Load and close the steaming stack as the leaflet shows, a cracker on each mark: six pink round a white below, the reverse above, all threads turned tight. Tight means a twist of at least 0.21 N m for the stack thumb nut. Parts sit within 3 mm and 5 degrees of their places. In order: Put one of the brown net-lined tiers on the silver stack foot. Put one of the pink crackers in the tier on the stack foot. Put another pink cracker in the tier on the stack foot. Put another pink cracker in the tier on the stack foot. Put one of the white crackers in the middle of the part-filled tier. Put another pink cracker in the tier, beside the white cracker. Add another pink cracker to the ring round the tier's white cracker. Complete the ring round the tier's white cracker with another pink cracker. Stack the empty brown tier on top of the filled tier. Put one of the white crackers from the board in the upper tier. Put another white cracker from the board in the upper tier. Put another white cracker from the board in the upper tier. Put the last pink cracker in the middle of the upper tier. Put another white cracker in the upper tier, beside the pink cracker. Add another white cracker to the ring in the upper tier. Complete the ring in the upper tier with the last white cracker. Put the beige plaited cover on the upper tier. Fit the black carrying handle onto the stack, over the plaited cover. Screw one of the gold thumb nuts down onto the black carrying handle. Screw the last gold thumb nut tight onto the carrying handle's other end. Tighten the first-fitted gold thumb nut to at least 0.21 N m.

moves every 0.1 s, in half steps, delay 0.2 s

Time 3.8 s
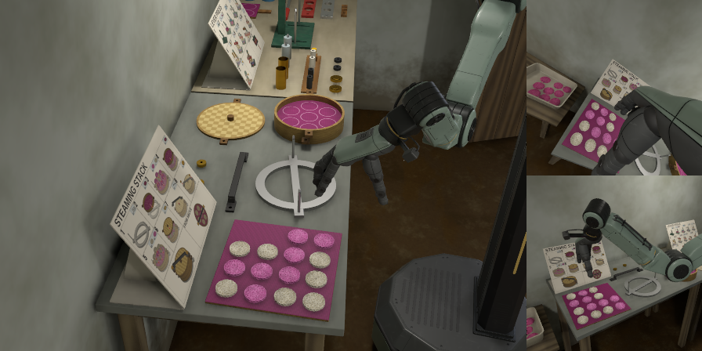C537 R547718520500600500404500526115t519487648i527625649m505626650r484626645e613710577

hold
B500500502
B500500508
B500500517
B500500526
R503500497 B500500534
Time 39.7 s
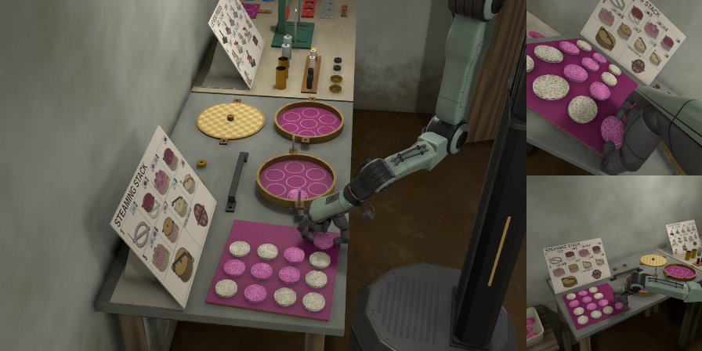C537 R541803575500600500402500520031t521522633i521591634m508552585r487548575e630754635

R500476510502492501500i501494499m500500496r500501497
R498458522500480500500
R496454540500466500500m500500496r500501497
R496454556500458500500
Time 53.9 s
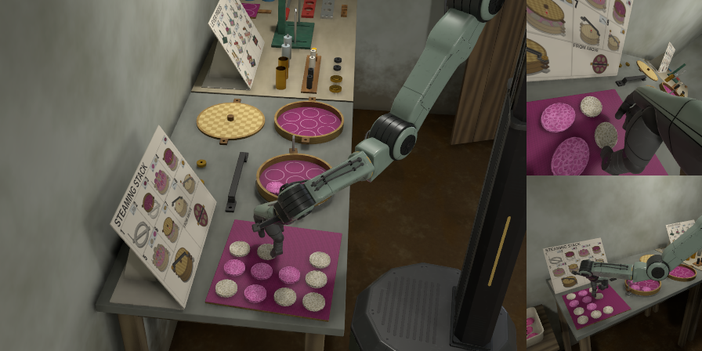C537 R502796564500600500461500592041t520515641i520597643m508553589r487548579e583730594

R500528500
R500524500t500502497i500498497
R500520500t501505492i501495492
R500514500t501505492i501496492
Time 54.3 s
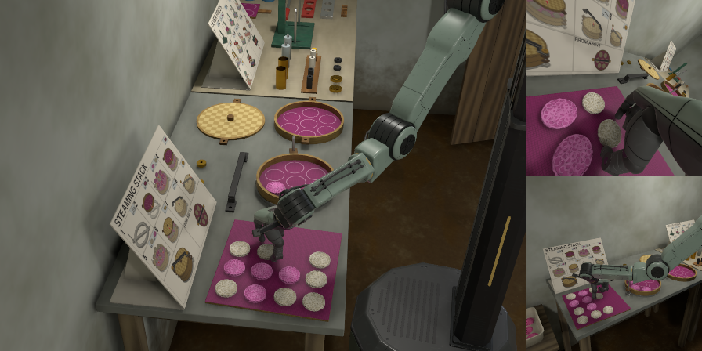C537 R502801564500600500461500592040t520516640i520596642m508553589r487548579e582729593

R500514500t502504492i502496492
R500512500t501504495i501496495
R502508501t500500502i500499501
Rt499502503i500497502m500500498r500500498
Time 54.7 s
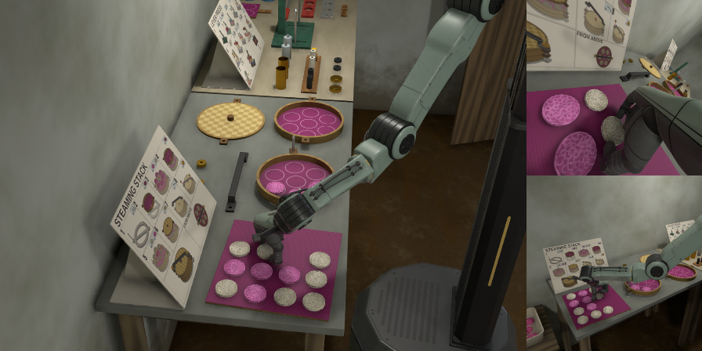C537 R502804564500600500461500592032t522522630i521592631m508553589r487548579e582729593

Rt499504503i500494502m500500496r500500496
Rt500505500
Rt500506498i501493498m500500496r500500496
Rm500500496r500500497
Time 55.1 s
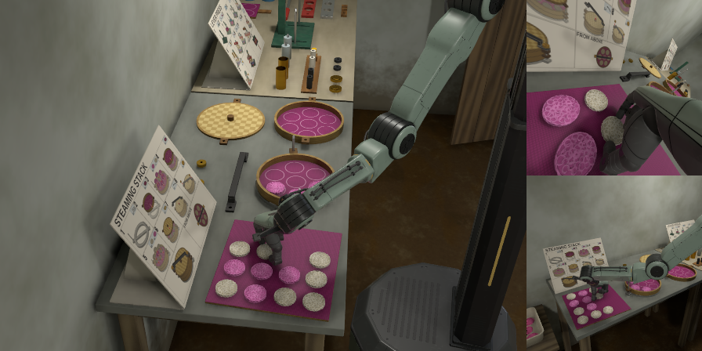C537 R502803564500600500461500592031t521522633i521591634m508553586r487549576e582729593

R502504501m500500496r500500497
R503486505501496498500m500500496r500501497
R506466515501492498500
R507456529500488500500m500500497r500501497
